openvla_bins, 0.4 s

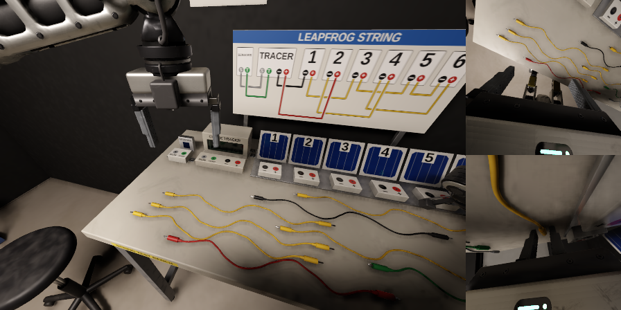R 696 203 437, 69 67 27, 26 -58 77, 24. L -93 -29 310, 0 80 60, 100 0 0, 110. Base. Head 0 37. Camera 439, 0 -80 -60

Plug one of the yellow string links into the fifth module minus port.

128 126 127 128 128 128 1 128 128 128 128 128 128 255 128 128 128 128 128
